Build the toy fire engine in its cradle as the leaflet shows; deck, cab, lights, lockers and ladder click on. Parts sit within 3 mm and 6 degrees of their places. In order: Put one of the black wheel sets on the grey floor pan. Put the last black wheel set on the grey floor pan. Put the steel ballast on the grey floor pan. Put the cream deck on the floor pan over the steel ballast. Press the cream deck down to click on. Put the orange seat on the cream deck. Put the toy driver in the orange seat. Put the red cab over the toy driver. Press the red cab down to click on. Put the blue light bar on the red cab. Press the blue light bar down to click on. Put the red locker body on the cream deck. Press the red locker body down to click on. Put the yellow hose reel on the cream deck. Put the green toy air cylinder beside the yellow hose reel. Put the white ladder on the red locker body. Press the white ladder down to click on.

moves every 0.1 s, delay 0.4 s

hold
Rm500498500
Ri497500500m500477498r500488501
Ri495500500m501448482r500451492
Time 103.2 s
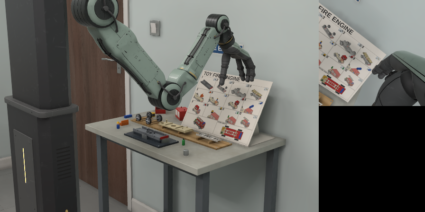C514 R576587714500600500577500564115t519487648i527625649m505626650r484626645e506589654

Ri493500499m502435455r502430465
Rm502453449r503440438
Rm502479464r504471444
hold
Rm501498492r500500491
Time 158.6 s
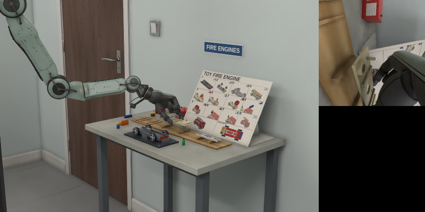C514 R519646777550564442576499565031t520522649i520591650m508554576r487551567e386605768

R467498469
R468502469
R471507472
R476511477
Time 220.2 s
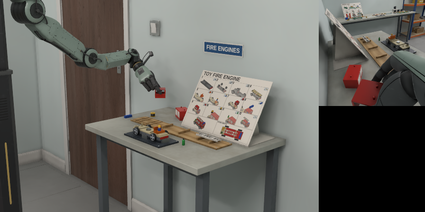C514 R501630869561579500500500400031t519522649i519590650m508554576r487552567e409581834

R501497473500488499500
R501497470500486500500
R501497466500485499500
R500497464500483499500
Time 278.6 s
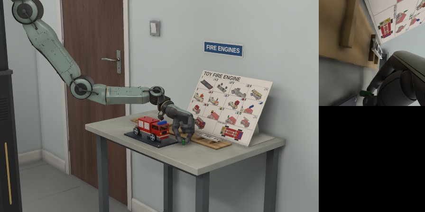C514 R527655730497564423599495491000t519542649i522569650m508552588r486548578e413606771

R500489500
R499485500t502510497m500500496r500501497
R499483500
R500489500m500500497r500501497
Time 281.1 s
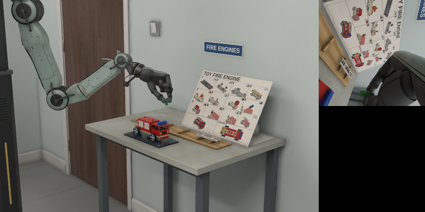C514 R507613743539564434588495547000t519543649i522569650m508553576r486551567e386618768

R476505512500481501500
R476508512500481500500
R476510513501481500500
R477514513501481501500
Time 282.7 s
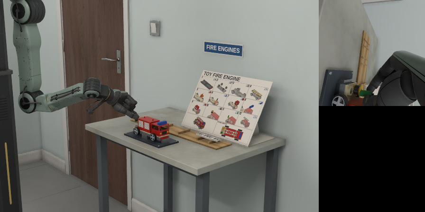C514 R473639764577564496509495599000t520543649i522569650m508554575r486552567e354622771

R501502500500499499500
R502504500
R502504500500500499500
R500504500
R499504500
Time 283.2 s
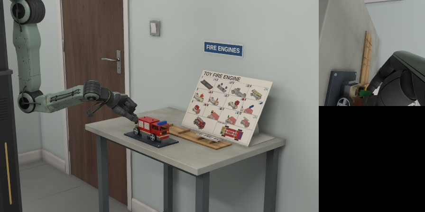C514 R473641765577564496510495599000t520543649i522569650m508554575r486552567e354622771

R500503500
R500503500
R500504500
R500504500
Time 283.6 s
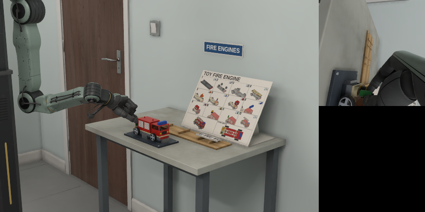C514 R474643765578563497509495599000t520543649i522569650m508554575r486552567e354622771

R500504500
R500503500
hold
hold
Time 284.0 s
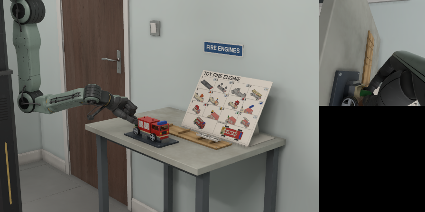C514 R474644765578563497509495599000t520543649i522569650m508554575r486552567e353622771

hold
hold
hold
Rt501508498i500492498
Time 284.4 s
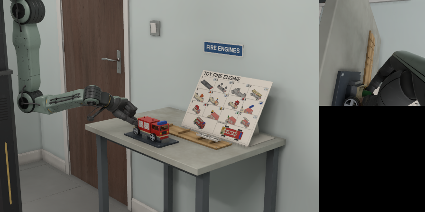C514 R474646765578563497509495599000t520543649i522569650m508554575r486552567e353622771

Rt500503499i500497499
Rt500499500i500501500
hold
Ri500501500
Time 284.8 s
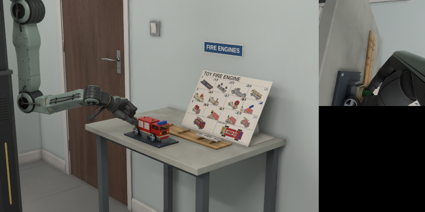C514 R474646765578563497509495599000t520543649i522569650m508554575r486552567e353622771

Rt501500500i500502500
Rt501497500i500504500
Rt500493500i499509500m500498503r500499503
Ri498510500m500499505r500499506
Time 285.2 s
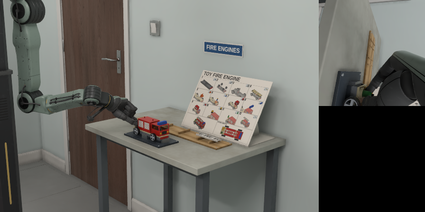C514 R474646765578563497509495599002t520541649i522570650m508554575r486552567e353622771

Rt499495500i498510501m500499510r500499506
Rt499496500r500499507
Rt498496500i499502500m500500504r500499506
Ri500497500m500500503r500498505
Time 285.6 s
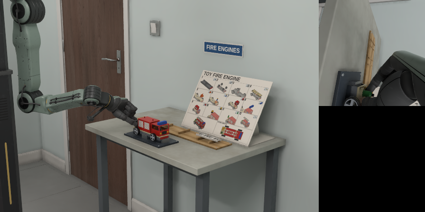C514 R473646765578563497509495599006t521538649i522573649m508553577r486551569e353622771

R501497499t497495501i500496500
R501494499m500500503
R501488499m499500503
R501483499
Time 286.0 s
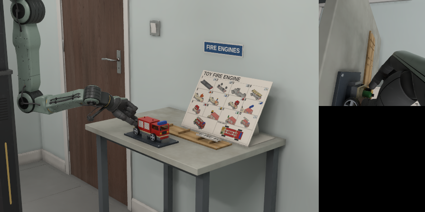C514 R473646765578563497509495599011t521537648i520581650m508553585r486550578e353622771

R501480499
R501480499t497496500m500500501
R501487499
Rt496497501
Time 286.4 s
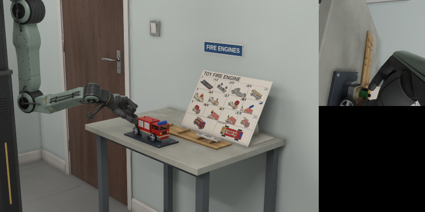C514 R473642765578563497509494599011t521535649i520578650m508552589r486548579e353622771

hold
Rt498498501
R502499499t498496500i500501500
R506494498500501500500t498492500i499504500
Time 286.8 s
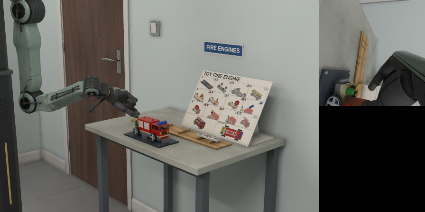C514 R474636765577563496509495599012t519534648i520578650m508552590r486548579e355622770

R512489496500503501500t498488500i499507500
R523487494500506502500t500493500
R533489491500509503500t502499500
R541492489500511503500t502503500
R545494487501513503500
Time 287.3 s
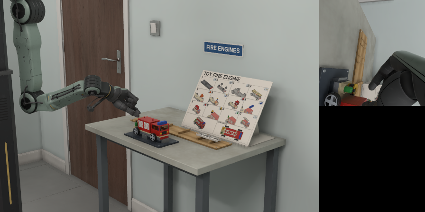C514 R475634764577563495510495599017t517530649i520580650m508552590r486548579e356622770

R547496487501513503500
R547498486500513503500
R547500486501513503500
R547502487501513503500
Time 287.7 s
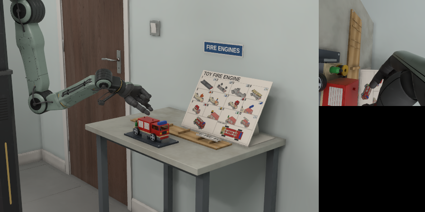C514 R490630759573567485525495597023t519527649i520585650m508552590r486548579e368621766

R548503486501513503500
R548504486501513503500
R547506486502513503500
R546508487502513503500
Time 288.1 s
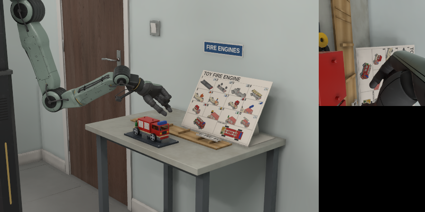C514 R511630753565571472543495590022t519528649i520585650m508552590r486548579e384618761

R546510486501513503500
R545512487501513502500
R540515488502511502500
R532517490502509501500
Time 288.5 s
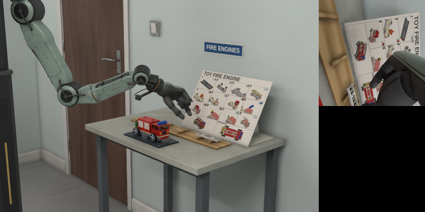C514 R532632746554575462560496580022t519528649i520585650m508552590r486548579e402611759

R520516494501506500500
R509515497
R503509499500501500500
hold
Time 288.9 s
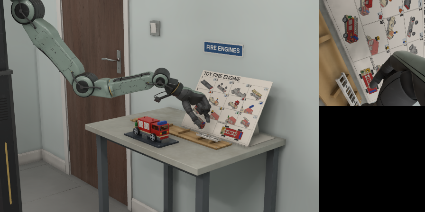C514 R550638740543579456574497567022t519528649i520585650m508552590r486548579e419600758

hold
hold
R500506500
R499512500
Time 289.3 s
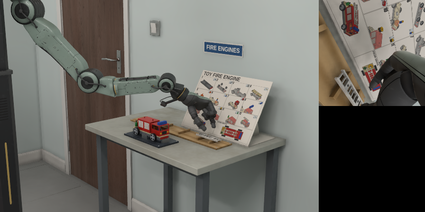C514 R554643739541579454577497564022t519528649i520585650m508552590r486548579e425596757

R499516500
R499517500
R499515500
R499511500
R499508500
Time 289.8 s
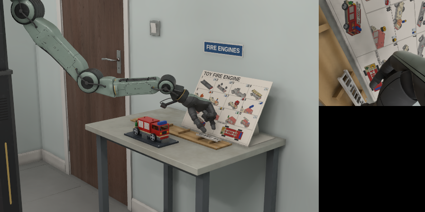C514 R554645739541579454577497564022t519528649i520585650m508552590r486548579e425596757

R500504500
hold
hold
hold
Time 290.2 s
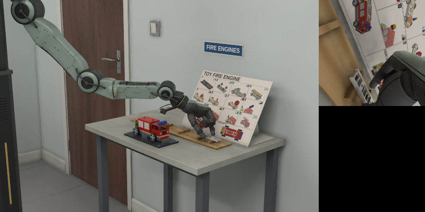C514 R553652739541579454577497564022t519528649i520585650m508552590r486548579e425596757

Rt501505500i501494500
Rt501506500i501493500
Rt501506500i501493500
Rt500505500i500493500
Rt500505500i501493500
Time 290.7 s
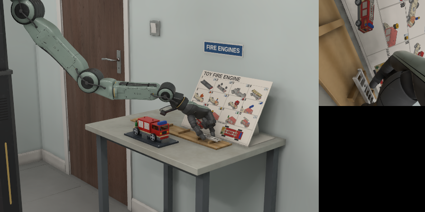C514 R553653739541579454577497564021t519528649i520585650m508552590r486548579e425596757

Rt500501499i500497499
Rt500506498i501494498m500500499r500500499
R500501500t501511497i502490497m500499496r500500497
Rt501514496i502487496r500500496
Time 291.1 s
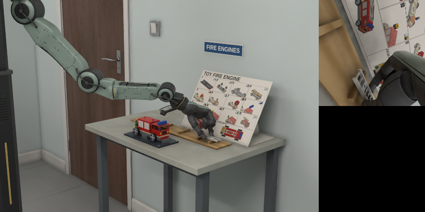C514 R553653739541579454577497564011t520534649i521577651m508552590r486548579e425596757

Rm500500496
R500499500t501514497m500500496r500500497
R500498500i502487496m500500496r500500497
R500495500m500500496r500500497
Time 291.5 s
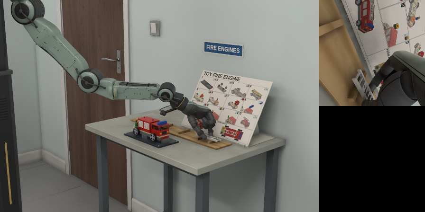C514 R554653739541579454577497564010t520535649i521575650m508552588r486548577e425596757

R500491500m500500496r500501497
R500487501t502513496m500500496r500501497
R500483501
R499486500m500501497r500501497
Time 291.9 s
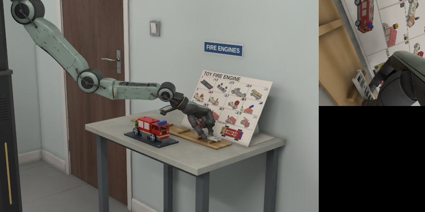C514 R554653739541579454577497564009t519535649i521575650m508552583r487548573e425596757

R500493499
hold
R500500500t502513497m500501499r500502499
hold
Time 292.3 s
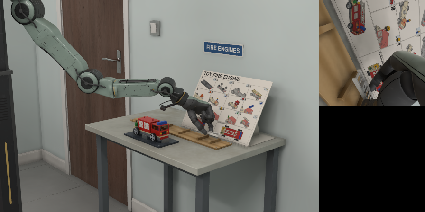C514 R554647739541579454577497564009t520535648i521575650m508552578r486549570e425596758

R498495501
R495487502
R487482504
R476479506
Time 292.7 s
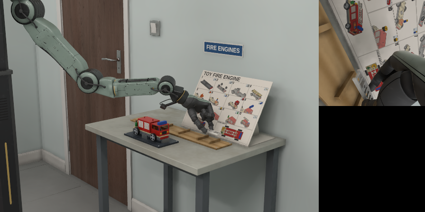C514 R554646739541579454577497564010t520535648i521575650m508553576r486551568e425596757

R466480508500500499500
R459482509
R455486510
R453488511
